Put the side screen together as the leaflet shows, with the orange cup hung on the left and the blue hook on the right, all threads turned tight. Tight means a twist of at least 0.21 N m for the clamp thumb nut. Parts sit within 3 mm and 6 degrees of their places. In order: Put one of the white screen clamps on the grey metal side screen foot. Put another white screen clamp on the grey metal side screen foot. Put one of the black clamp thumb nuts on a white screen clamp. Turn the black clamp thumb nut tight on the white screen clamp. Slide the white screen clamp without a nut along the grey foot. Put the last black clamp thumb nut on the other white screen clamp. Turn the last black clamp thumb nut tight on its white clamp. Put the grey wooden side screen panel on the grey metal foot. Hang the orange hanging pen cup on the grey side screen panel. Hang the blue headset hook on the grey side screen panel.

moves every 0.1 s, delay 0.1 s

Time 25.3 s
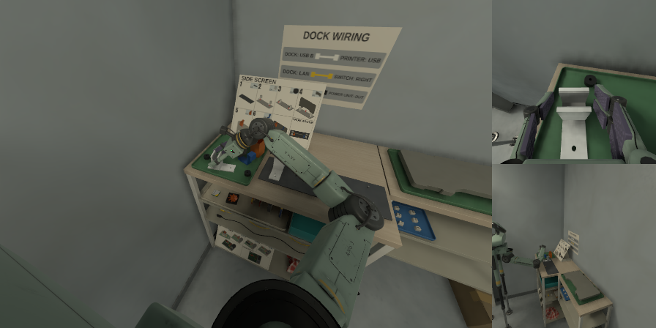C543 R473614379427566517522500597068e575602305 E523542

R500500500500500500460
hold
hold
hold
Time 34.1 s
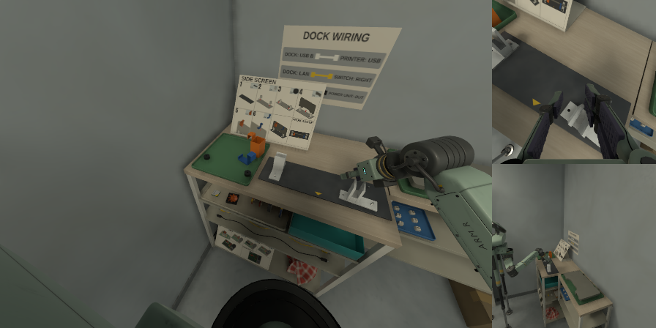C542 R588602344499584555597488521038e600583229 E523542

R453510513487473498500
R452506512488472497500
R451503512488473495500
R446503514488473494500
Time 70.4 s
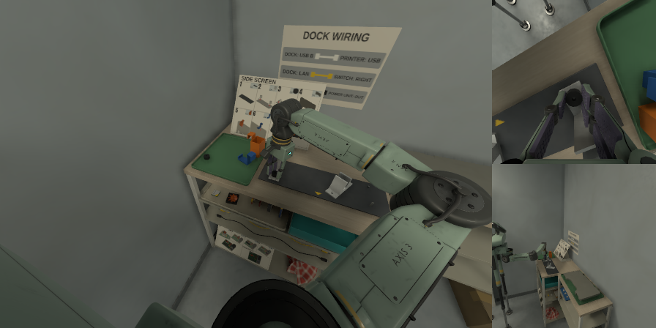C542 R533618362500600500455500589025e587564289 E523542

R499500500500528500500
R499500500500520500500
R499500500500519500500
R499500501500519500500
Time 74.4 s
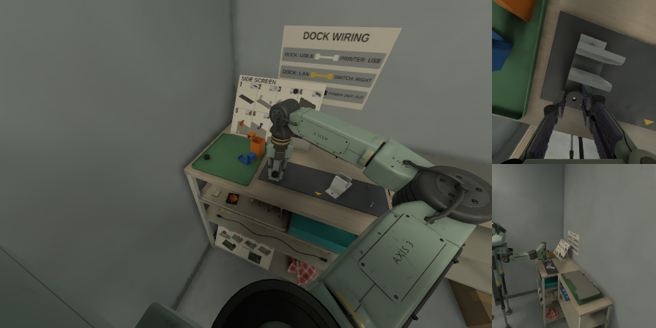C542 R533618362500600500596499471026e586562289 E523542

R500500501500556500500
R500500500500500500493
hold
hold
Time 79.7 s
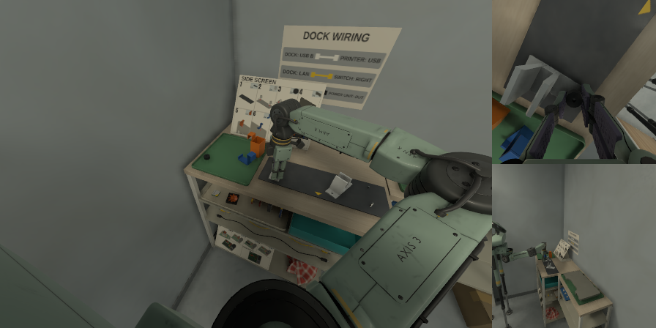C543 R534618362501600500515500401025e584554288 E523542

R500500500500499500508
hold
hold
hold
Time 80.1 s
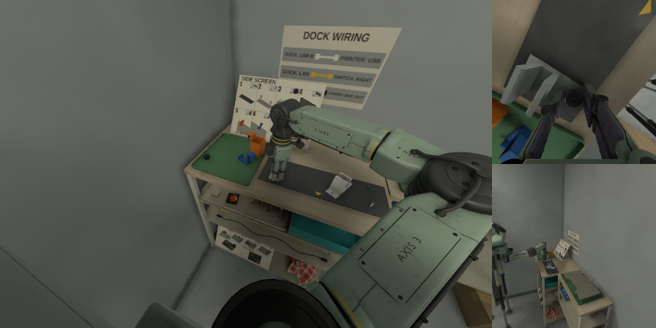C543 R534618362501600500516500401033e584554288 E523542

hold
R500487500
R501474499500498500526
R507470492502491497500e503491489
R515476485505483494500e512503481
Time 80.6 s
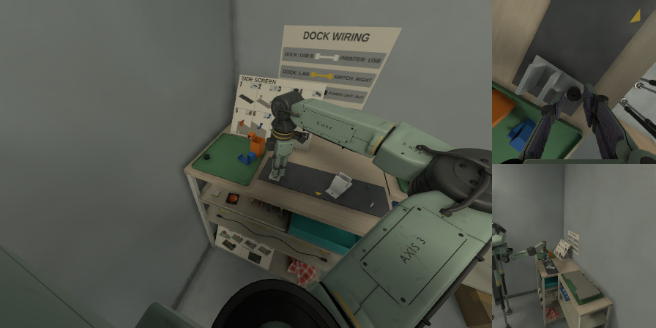C543 R535610361502600501521501402038e585551286 E523542

R521484480507477492500e517507472
R524492477507474491500e517505466
R524495477507473490500
R524496477507472491500
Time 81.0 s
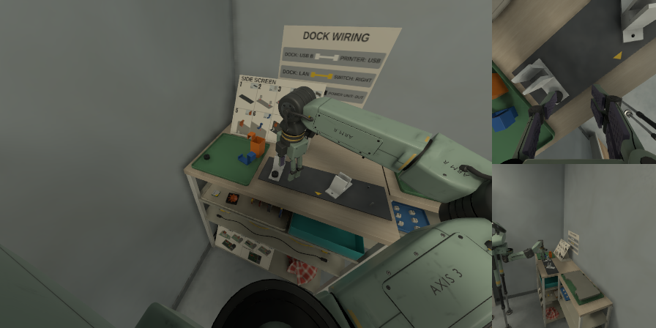C543 R545605351513598516559506420059e592553272 E523542

R524496478507472491500
R525496480508472492500
R526495484509472493500
R527496486509473494500e510520444
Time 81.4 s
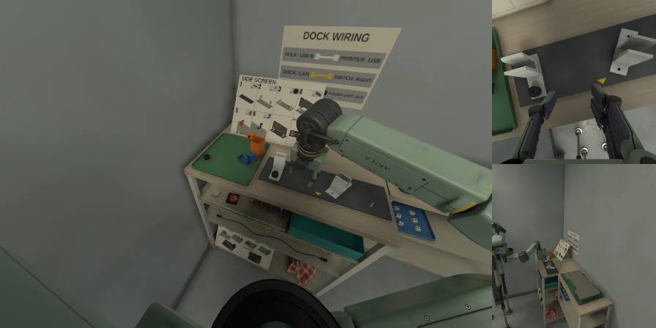C543 R556603343514593534587505451059e598559251 E523542

R529496488510473495500
R529495491511472496500
R530495494511472497500
R531496497511472498500
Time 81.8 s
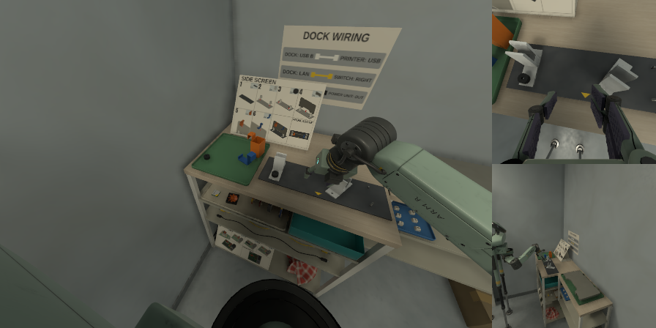C542 R566601340503587549599505485059e599573230 E523542

R532496499512472499500
R531496501512472501500
R531496502512473501500
R532496503512473501500
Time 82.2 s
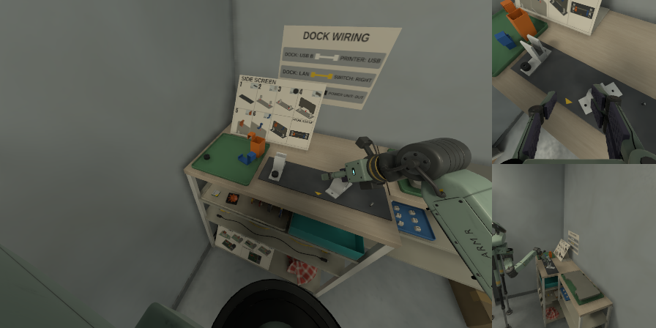C542 R580599340480577561596505526059e598593221 E523542

R530496502511475501500
R525497502510478501500
R518498501507483500500
R511499501505489500500
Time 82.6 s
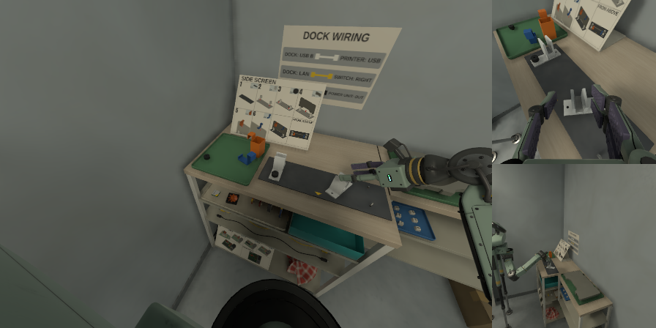C543 R591598340459568561583501555059e597602226 E523542

R505499501
hold
hold
hold
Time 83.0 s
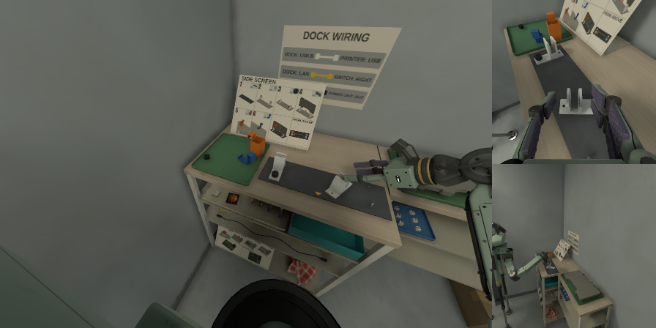C542 R592598340456566561581499559059e598602228 E523542

hold
R498509503
R496518507
R494524510500499500500
R493526510
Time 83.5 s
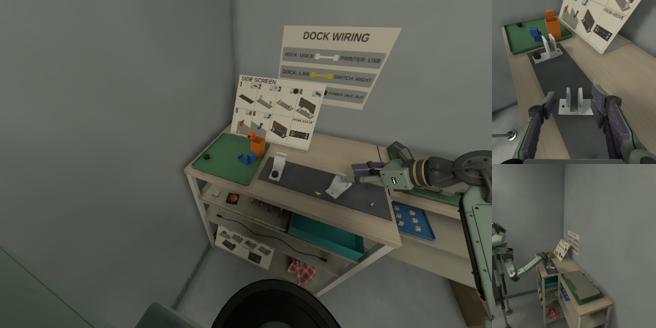C543 R590604343456566560581499559059e597606228 E523542

R494523509
R495518507
R496513505
R497509503
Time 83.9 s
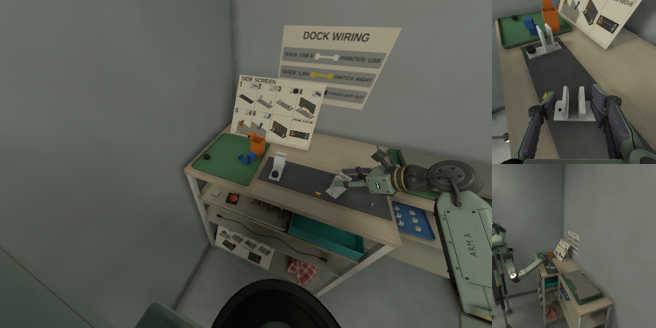C543 R589611346456566560580499560059e596610229 E523542

R498505502
hold
R500500500
R500500500500500500460
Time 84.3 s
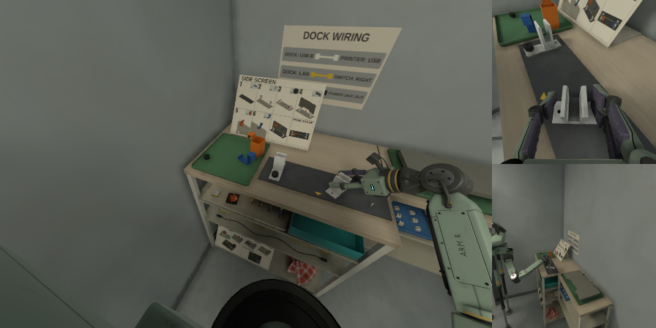C543 R588613346456566560580499560059e596611230 E523542

hold
R500500500
hold
hold
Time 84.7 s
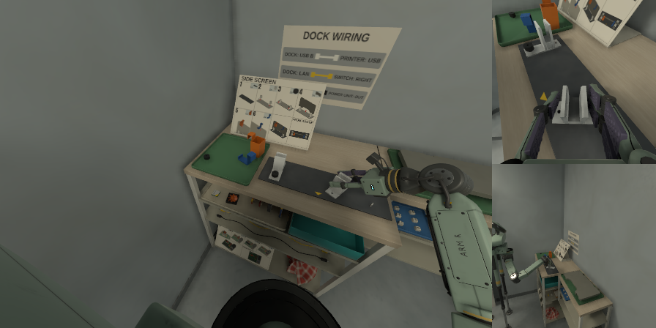C543 R588613346456566560580499560036e596611230 E523542

hold
hold
hold
hold
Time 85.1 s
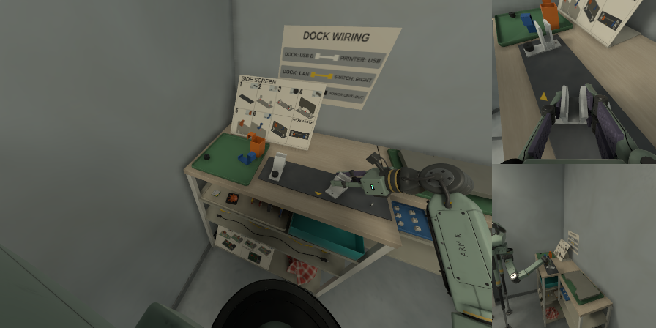C543 R588613346456566560580499560032e596611230 E523542

hold
R500486500
R501474500500502500500
R505470500500511499500
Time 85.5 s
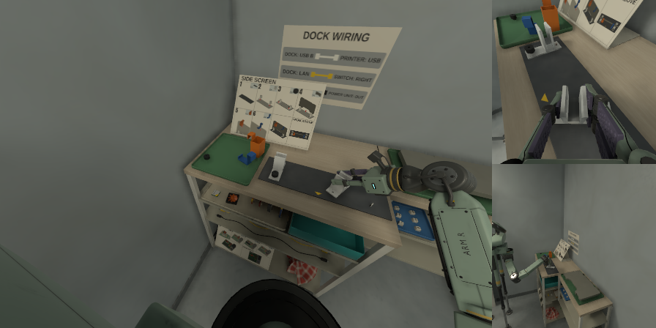C543 R588608346457567561581499559032e597608230 E523542

R508477499500520500500
R512486499500527500500
R513495499500530500500
R513498499500530500500e497492481
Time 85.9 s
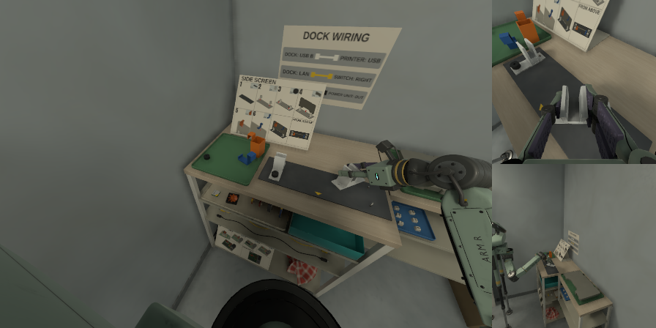C542 R592602346481567572596499526032e596602222 E523542

R513499498500530500500
R514499499500531500500
R514499498500532500500
R513498498500531500500
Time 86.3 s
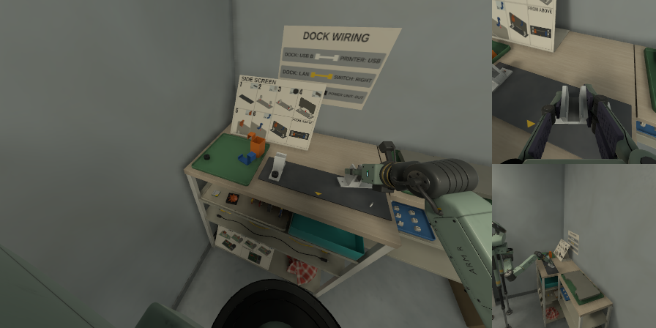C542 R598602346514567573598499483032e596597218 E523542

R513499498500532500500
R513499498500531500500
R513499498500531500500e507483528
R513499498500532500500
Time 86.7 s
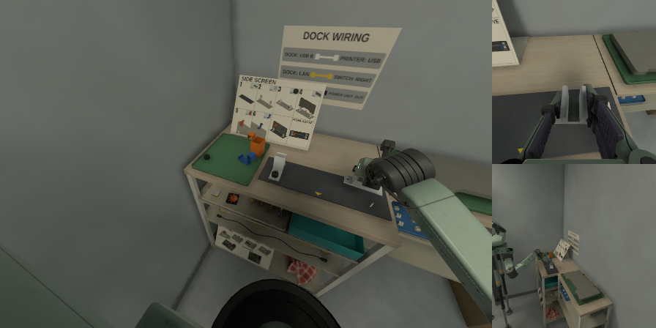C542 R604601345544567560581499441032e599589225 E523542

R512499497500532500500
R512500497499532500500
R512500497499531500500e502471540
R512500497499531500500e498456538
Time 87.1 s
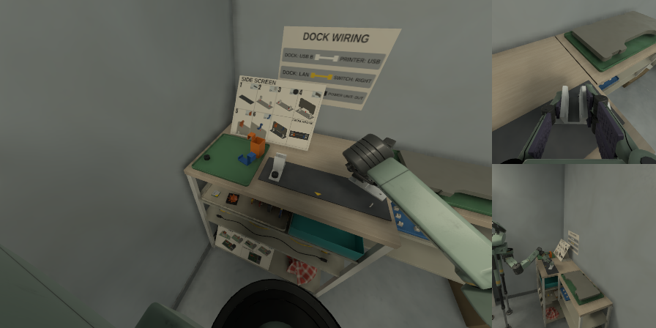C543 R609601344566567535547499412032e601581241 E523542

R512499496499531500500e494447534
R511498497499531500500e489446537
R511499497499531500500e485451538
R511499497500531500500e484463538
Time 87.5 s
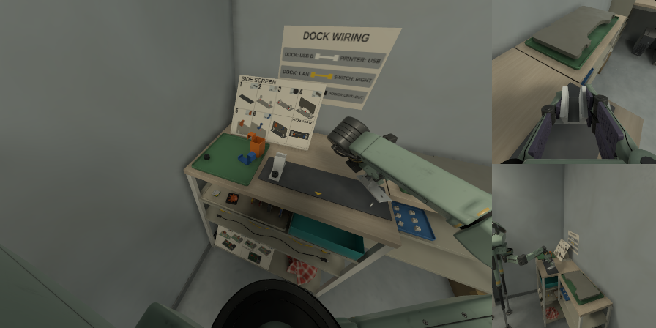C543 R615600342575566497498498400032e597559256 E523542

R510499496500530500500e484473536
R509504497500527500500e488488532
R507510498500522500500e492498526
R504514499500513500500e494497516
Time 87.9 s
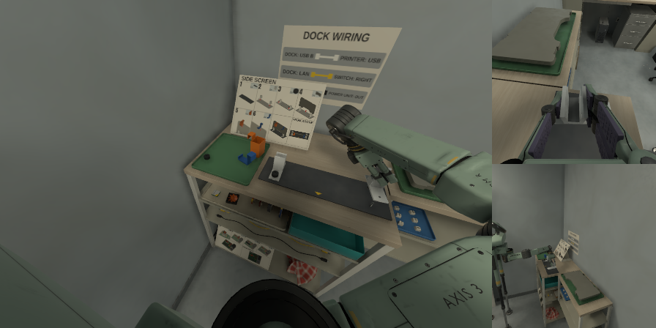C543 R618602341569567473465498406032e592553269 E523542

R501513499e497497507
R500508500e500501501
R500504500e501502499
hold
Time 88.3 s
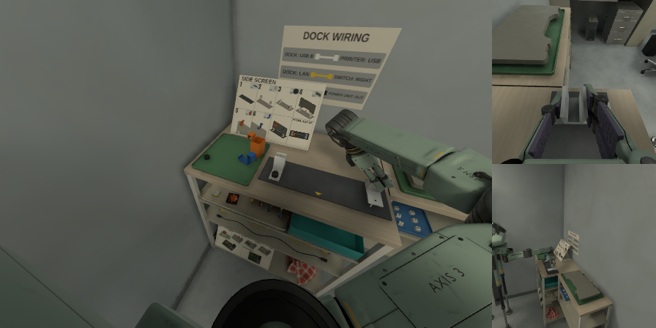C543 R618606341568567470461498408032e591552271 E523542

hold
hold
R500501500500501500500
R500503500
R500504500
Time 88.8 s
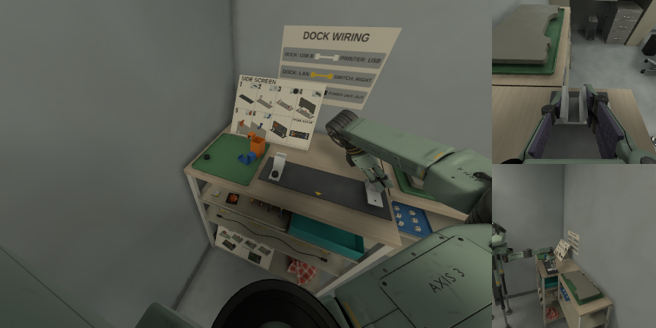C543 R618607341568567469460498408032e591553271 E523542

R500505500
R500505500
R500505500500501500500
R500505500
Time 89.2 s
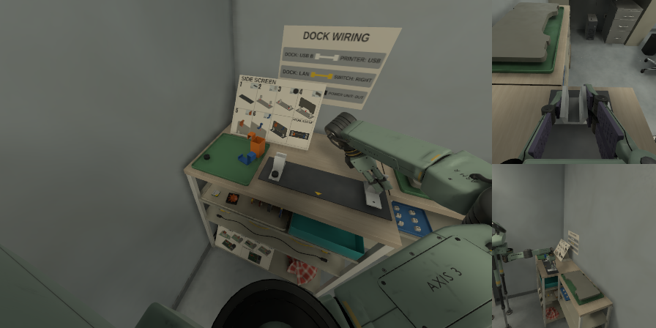C543 R619609341568567469460498408032e592554272 E523542

R500505500
R500505500
R500505500
R500505500
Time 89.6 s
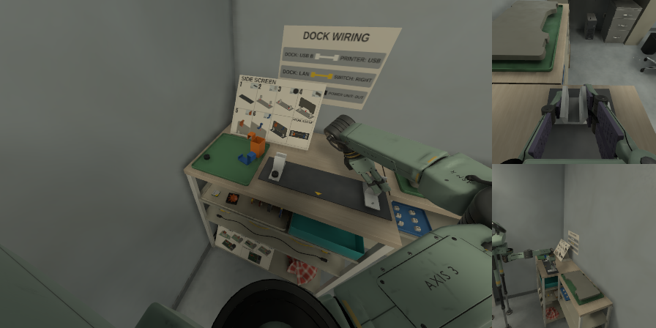C543 R619611341568567469459498409032e592555272 E523542

R500505500
R500505500
R500505500
R500504500
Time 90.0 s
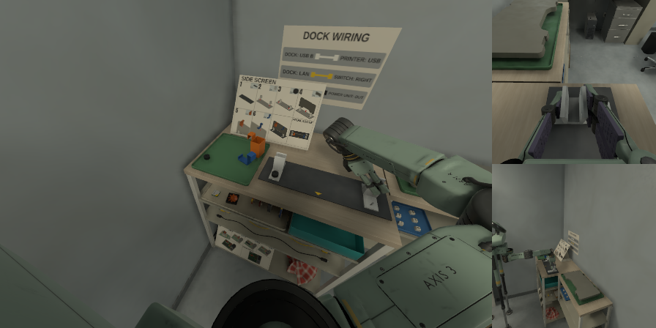C542 R619613341568566469459499409032e592556272 E523542

hold
hold
R500500500500500500500
hold
hold
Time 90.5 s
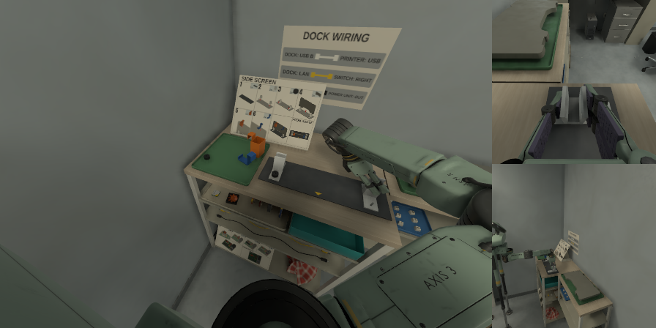C543 R618613341568566469459499409032e592556272 E523542

hold
hold
hold
R500501500500500501515
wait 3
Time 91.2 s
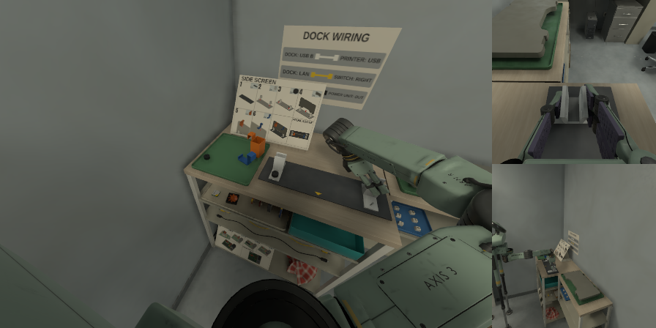C543 R618613341568567469459499409040e592556272 E523542

hold
hold
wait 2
R496487502
R490474505500499500500
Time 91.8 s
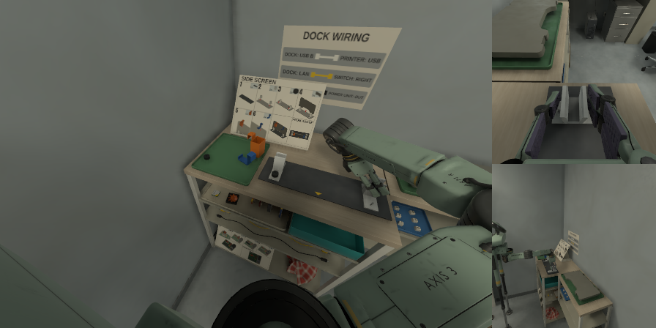C543 R618612341568567469459499409047e592555272 E523542

R480465509499496501500
R470465511499492503500
R459476515499486505500
R450489517499480507500
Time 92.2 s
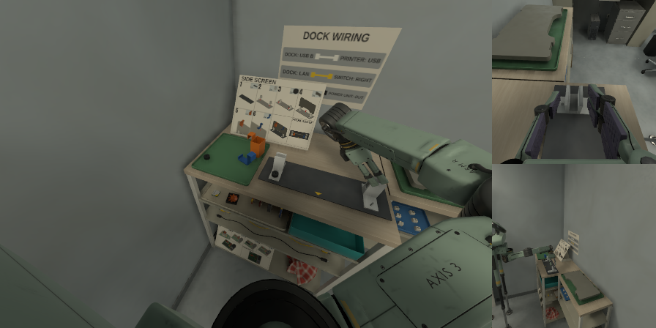C543 R609599345568568474467497406047e589548273 E523542

R445498519498476509500
R445500519498475510500
R446500519498476510500
R444500519498476510500
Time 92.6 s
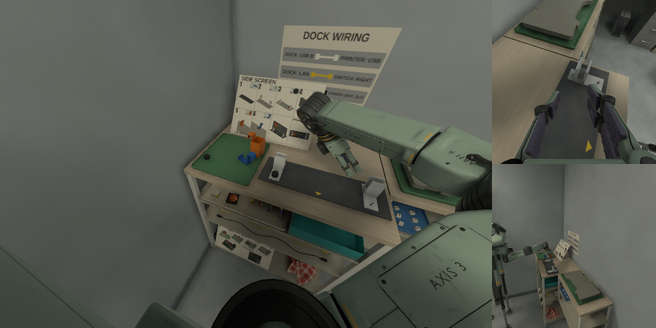C542 R586598353564576496502493400047e587546275 E523542

R445501518499476510500
R444501518499475510500e499509512
R445501518498475509500
R446500518497476509500
